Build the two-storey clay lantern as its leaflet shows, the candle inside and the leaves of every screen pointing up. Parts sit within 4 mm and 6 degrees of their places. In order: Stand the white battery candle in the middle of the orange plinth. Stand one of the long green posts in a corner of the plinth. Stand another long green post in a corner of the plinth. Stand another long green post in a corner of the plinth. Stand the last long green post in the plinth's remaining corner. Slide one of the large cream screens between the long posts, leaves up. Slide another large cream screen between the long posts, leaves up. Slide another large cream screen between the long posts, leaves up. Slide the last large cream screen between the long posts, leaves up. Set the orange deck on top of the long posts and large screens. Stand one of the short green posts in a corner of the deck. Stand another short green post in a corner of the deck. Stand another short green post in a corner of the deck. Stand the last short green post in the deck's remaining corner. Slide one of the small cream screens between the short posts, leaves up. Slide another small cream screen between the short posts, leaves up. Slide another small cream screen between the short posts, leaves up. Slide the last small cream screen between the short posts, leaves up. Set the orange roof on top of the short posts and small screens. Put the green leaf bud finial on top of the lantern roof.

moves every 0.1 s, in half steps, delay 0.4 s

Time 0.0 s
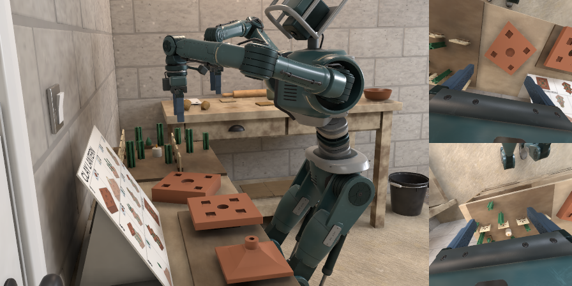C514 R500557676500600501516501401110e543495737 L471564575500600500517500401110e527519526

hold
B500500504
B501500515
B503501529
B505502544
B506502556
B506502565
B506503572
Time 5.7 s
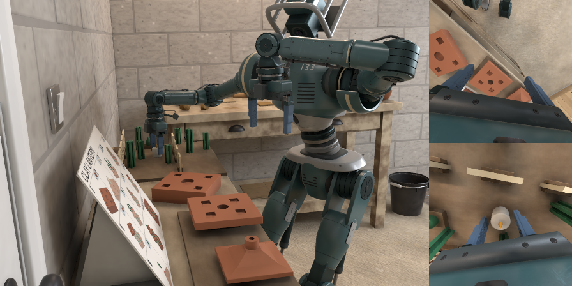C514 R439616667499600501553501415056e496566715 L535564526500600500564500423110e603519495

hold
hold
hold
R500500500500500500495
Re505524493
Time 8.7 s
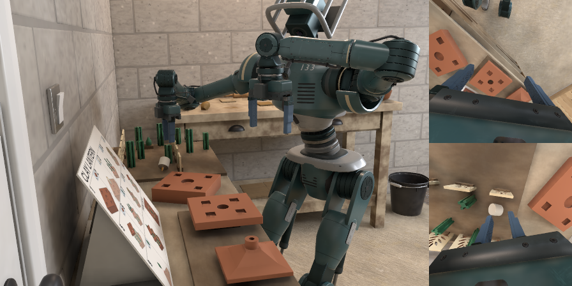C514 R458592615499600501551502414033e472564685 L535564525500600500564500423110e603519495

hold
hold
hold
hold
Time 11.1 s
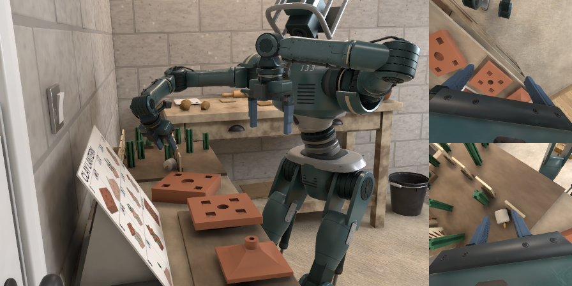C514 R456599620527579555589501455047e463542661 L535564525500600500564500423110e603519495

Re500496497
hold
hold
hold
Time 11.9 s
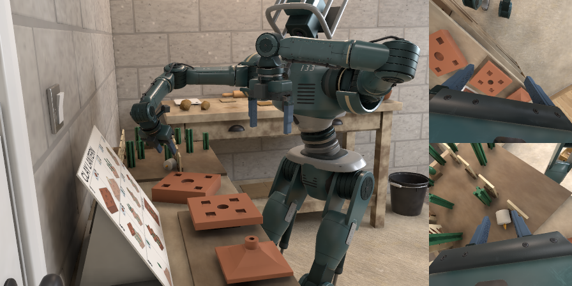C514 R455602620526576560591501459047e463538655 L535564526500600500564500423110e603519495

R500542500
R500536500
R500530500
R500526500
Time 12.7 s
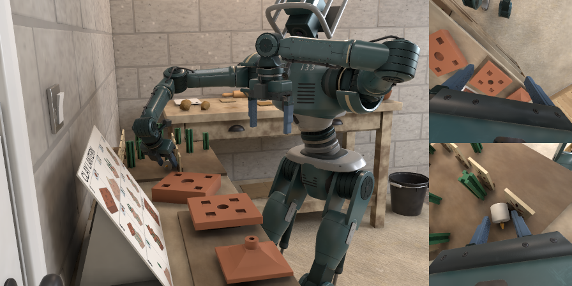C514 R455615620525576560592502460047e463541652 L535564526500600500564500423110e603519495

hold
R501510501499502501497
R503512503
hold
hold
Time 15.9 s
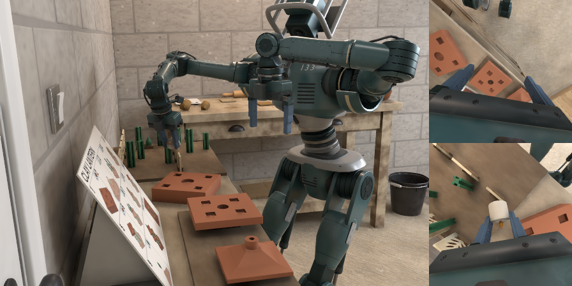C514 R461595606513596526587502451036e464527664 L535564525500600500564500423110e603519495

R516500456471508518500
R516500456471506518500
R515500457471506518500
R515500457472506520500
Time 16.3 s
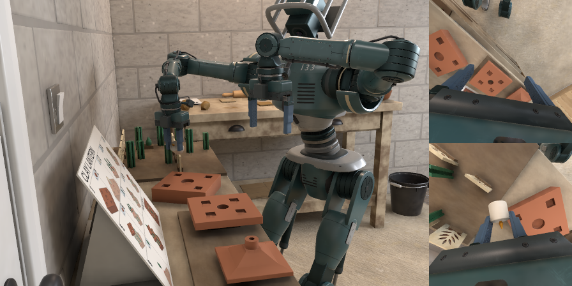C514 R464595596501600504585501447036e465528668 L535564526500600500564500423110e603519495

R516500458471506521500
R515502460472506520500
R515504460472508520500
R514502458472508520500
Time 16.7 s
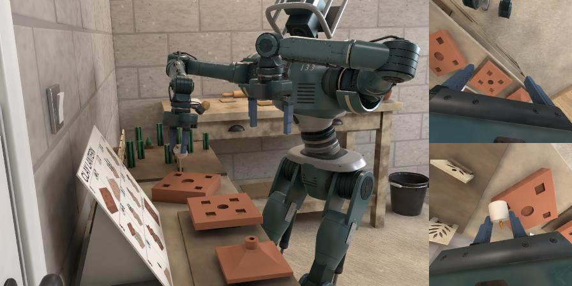C514 R467595587487598483582501442036e465529670 L535564526500600500564500423110e603519495

R515504460473506521500
R513506461473506521500
R513510464473508524500
R513512464473508524500e495530456
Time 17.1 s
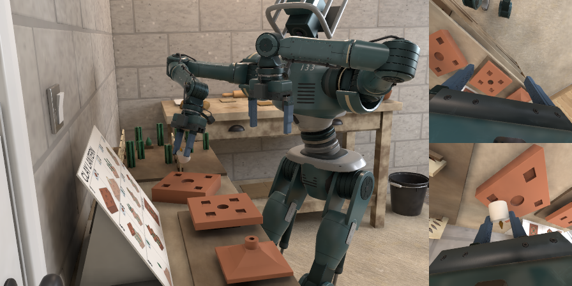C514 R470595578471589465578501438036e464531667 L535564526500600500564500423110e603519495

R510516469478504520500
R508520479485502511500
R505522490
R502520496
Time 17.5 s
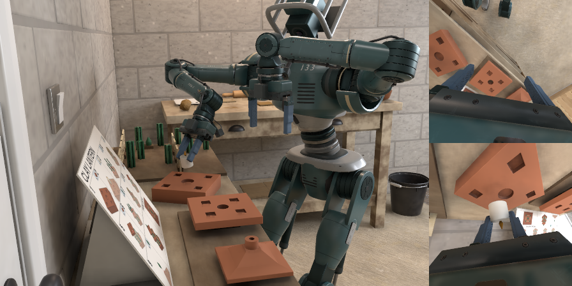C514 R473596570455575451575501434036e463536661 L535564526500600500564500423110e603519495

R499516499
R500510500
R500506500
R500502500
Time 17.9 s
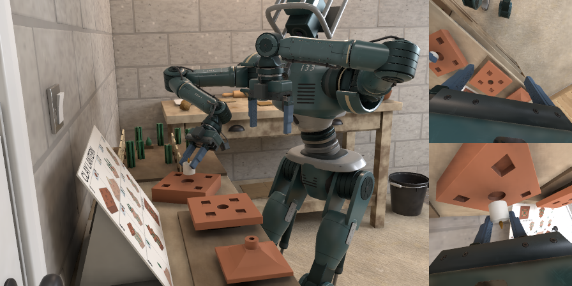C514 R475600565448565444573500432036e463542654 L535564526500600500564500423110e603519495

hold
hold
R497502497
R495506494499500501500
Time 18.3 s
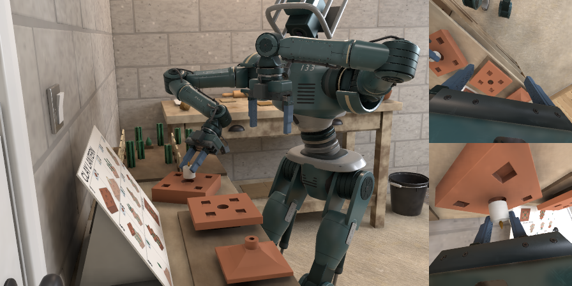C514 R475603565448565444573500432036e463543654 L535564526500600500564500423110e603519495

R493506493
R495506494499500501500
R497504497
R499502499
hold
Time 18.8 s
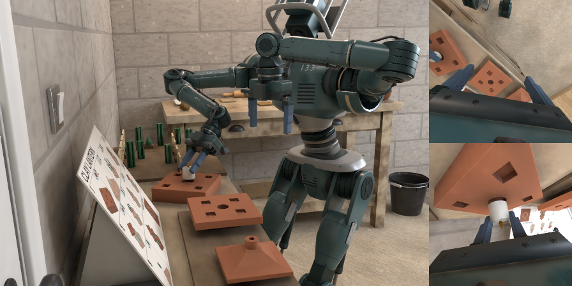C514 R474604564448564444573500432036e463544654 L535564526500600500564500423110e603519495

hold
R500500500
hold
R500502500
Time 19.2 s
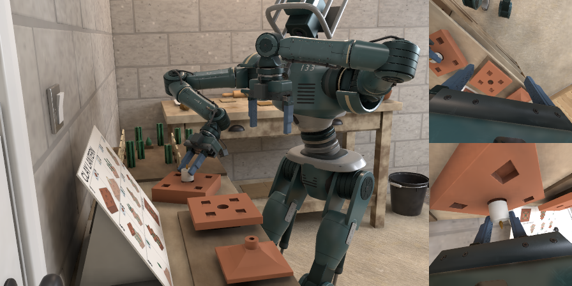C514 R473604564447564444573500432036e463544653 L535564526500600500564500423110e603519495

R500506500
R500510500
R497514500
R497514500
R500512500e502502493
R501508501
R500504500
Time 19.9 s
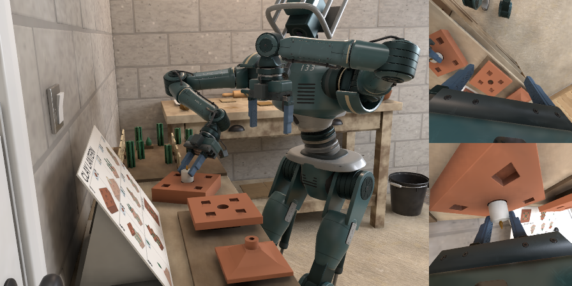C514 R473606564447564444573500432036e463545653 L535564526500600500564500423110e603519495

hold
hold
R500502500500500500510
hold
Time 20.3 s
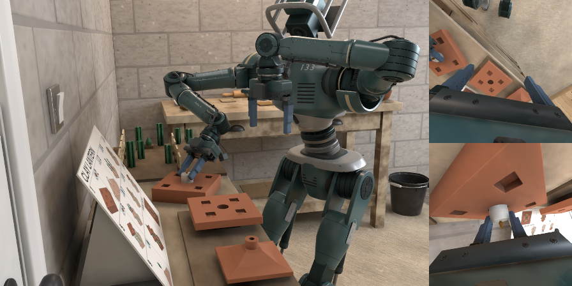C514 R473608564447564444573501432036e463546653 L534564525500600500564500423110e603519495

hold
hold
R500492500
R500476500
R499456501501500499500
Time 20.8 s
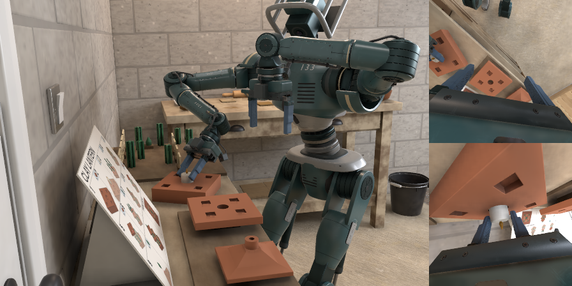C514 R473608564447563443573500432046e463546653 L535564526500600500564500423110e603519495

R497436506503500497500
R486428518509498495500e500442535
R468434537516496488500
R452448557521494481500
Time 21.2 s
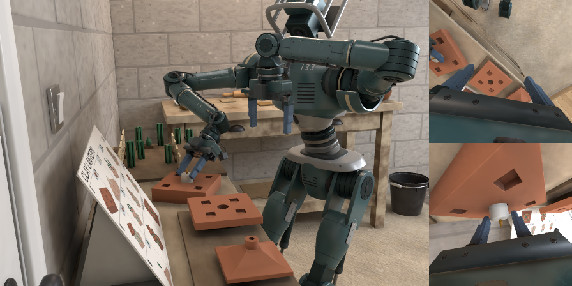C514 R473606564447563443573500432046e463545653 L535564525500600500564500423110e603519495

R440464573522494480500
R433474581522494480500
R430484584525494480500
R430492584525494480500
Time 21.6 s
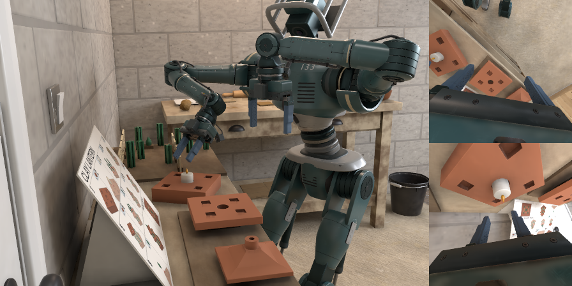C514 R470593568451569447574501433046e463535661 L535564525500600500564500423110e603519495

R427496587526494482500e521496554
R426500588526494482500e517498536
R427502587526494482500e511500525
R430504587526494482500e506500513
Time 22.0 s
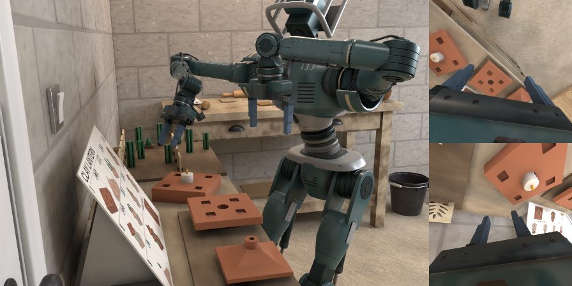C514 R457587584465584458577501437046e467530681 L535564526500600500564500423110e603519495

R429504588528492483500
R429504588528492483500
R430504587528494483500
R439508576525496486500
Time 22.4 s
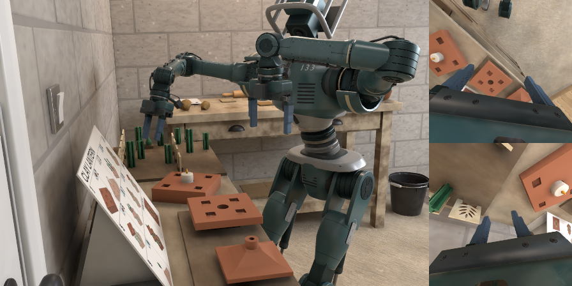C514 R442586602479594473580501440046e471530690 L535564526500600500564500423110e603519495

R453512558519496488500
R465514539513496494500
R482514519
R493512507
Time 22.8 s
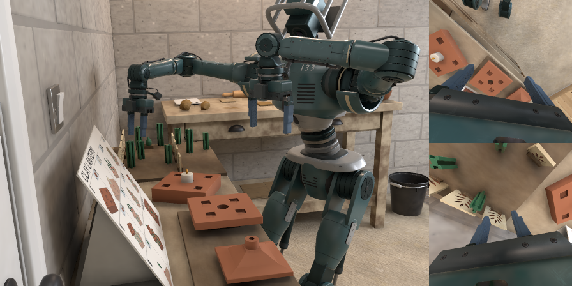C514 R427587621493599491583501444046e471530690 L535564526500600500564500423110e603519495

R497510503
R499508501
Re500490497
hold
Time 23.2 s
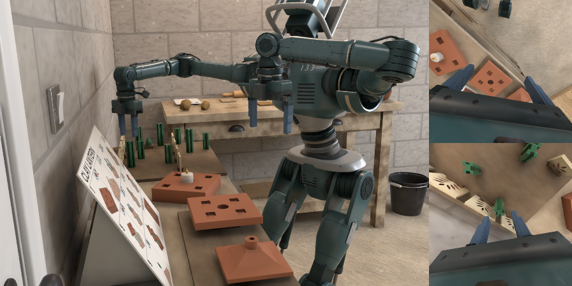C514 R420589630500600501584500446046e469531686 L534564526500600500564500423110e603519495

hold
hold
R500500500500500500485
hold
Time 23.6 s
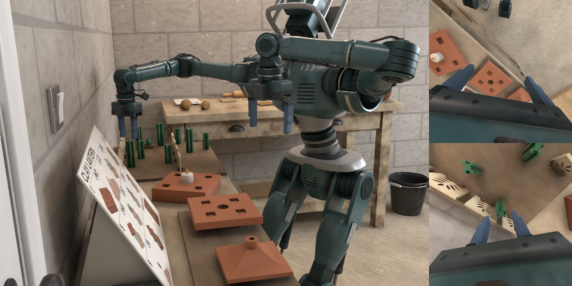C514 R419591631499600501584501446046e469530686 L535564526500600500564500423110e603519495

hold
hold
R500504500
R503512500
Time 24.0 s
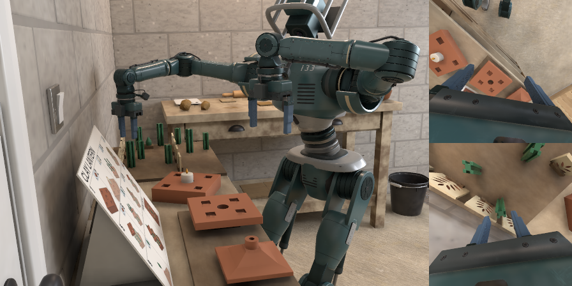C514 R419591631499600501584501446040e469530686 L535564526500600500564500423110e603519495

R503522500500498500500
R501534501
R500538500
R500534500
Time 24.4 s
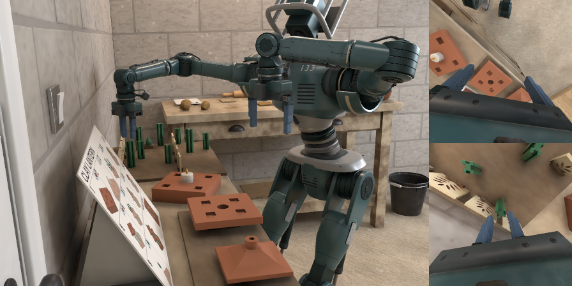C514 R419591631499600501584501446031e469530686 L535564526500600500564500423110e603519495

R500524500
R500514500
R500506500
hold
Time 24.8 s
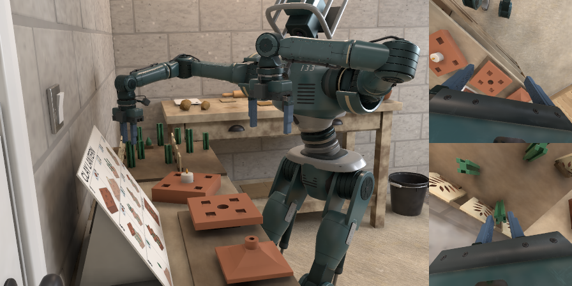C514 R420597631499600501585501447031e469532686 L535564526500600500564500423110e603519495

hold
R500500500500500500486
hold
hold
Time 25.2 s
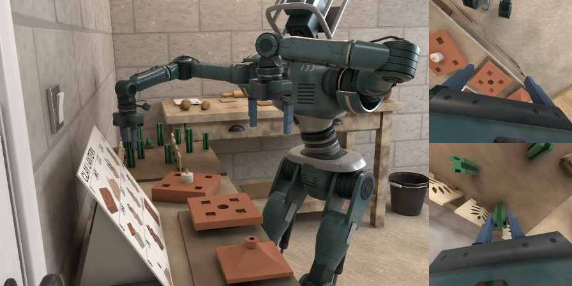C514 R420601631499600501585501447031e469533686 L535564526500600500564500423110e603519495

hold
R500492500
R501478499500498500493
R509458489500496500504
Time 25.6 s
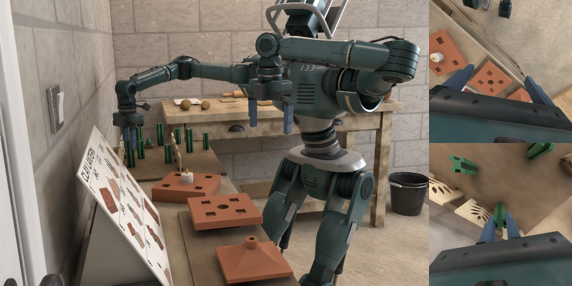C514 R420601631499600501585501447022e469533686 L535564526500600500564500423110e603519495

R524442476500494500500
R542440457500492500500
R558450439501490499500
R569464430501488499500e494478476
R573474426500488500500e492476467
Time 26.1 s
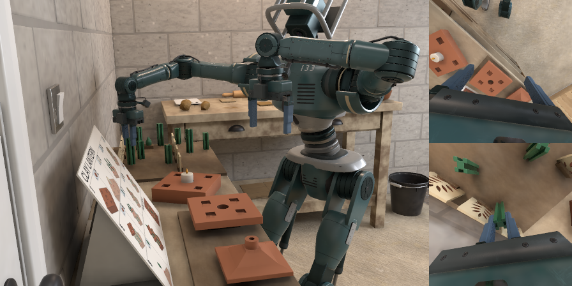C514 R420597630499600501586501448022e469532686 L534564526500600500564500423110e603519495

R575482425499488499500e492478464
R575488425500488497500
R576492423499488499500
R578496422500488500500
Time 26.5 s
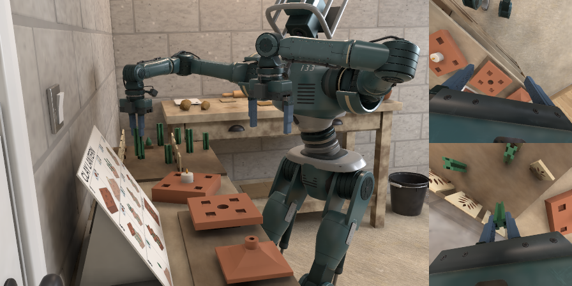C514 R431586619499600501589501454022e468528683 L534564525500600500564500423110e603519495

R575500425500490500500e492484437
R575506425501490499500e495482432
R566512433499490499500
R551520449499492499500
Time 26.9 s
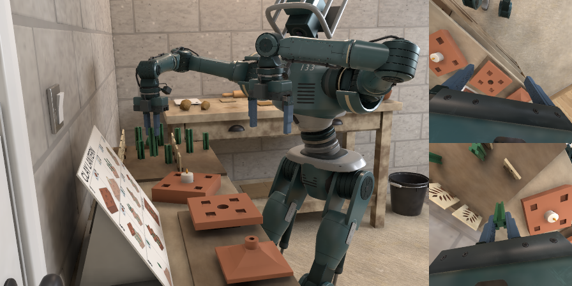C514 R447583602499600501593501462022e466524674 L534564525500600500564500423110e603519495

R532522466499494499500
R516522482
R506518492
R503516497
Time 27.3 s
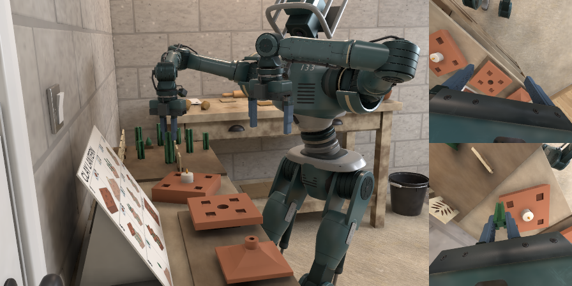C514 R462584587499600502595501470022e465521661 L535564525500600500564500423110e603519495

R500514500
R499510501
R499506501
hold
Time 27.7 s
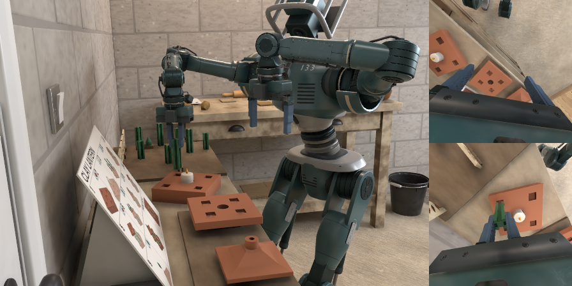C514 R467589582500600501596501472022e465523656 L535564526500600500564500423110e603519495

hold
hold
R500504500499500501500
R499510499
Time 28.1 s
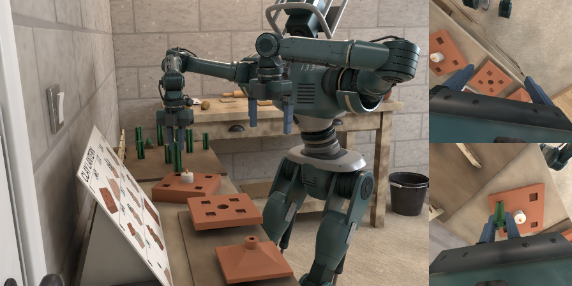C514 R467591582500600501596501472022e464524655 L535564526500600500564500423110e603519495

R497514500499500501500
R499514499
R500514500
R500516500
R500512500
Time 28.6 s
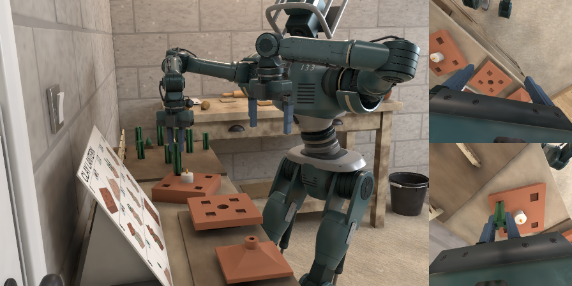C514 R466592582499600500596501472022e464525656 L535564526500600500564500423110e603519495

R500508500
hold
hold
R500504500500500500516
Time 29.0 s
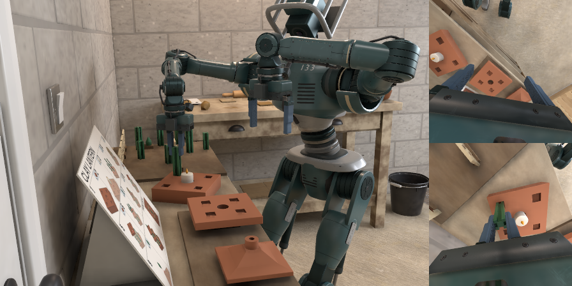C514 R466595582499600500596501472022e464526655 L535564526500600500564500423110e603519495

hold
hold
hold
R500490500
R500476500
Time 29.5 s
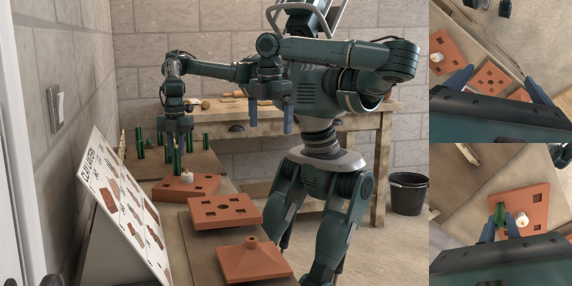C514 R466596582499600500596501472027e464526655 L535564526500600500564500423110e603519495

R500462503500502500500e504478507
R501456510e505474514
R501458528500506500500
R503468557500510500500
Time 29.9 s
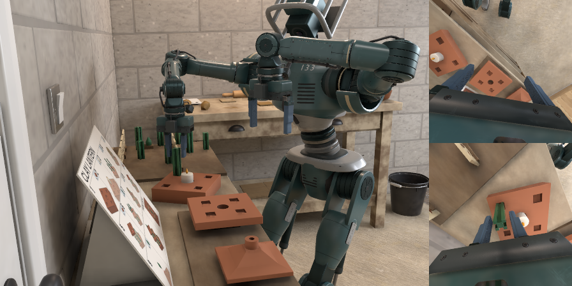C514 R466596582499600500596501472038e464526655 L535564526500600500564500423110e603519495

R503478584500516500500
R505488601500518500500
R506494608500520500500
R507498609501520499500
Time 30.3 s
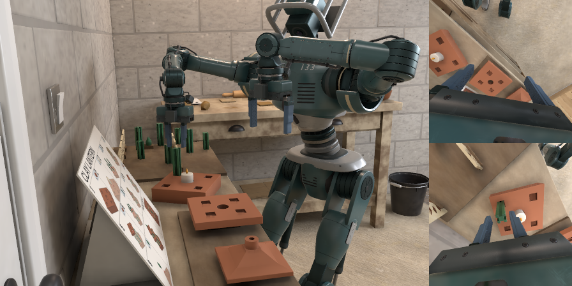C514 R466588584499600500595501470038e465522659 L535564525500600500564500423110e603519495

R507500609501518499500
R506500611501518499500
R506500611501520499500
R506500611503520500500
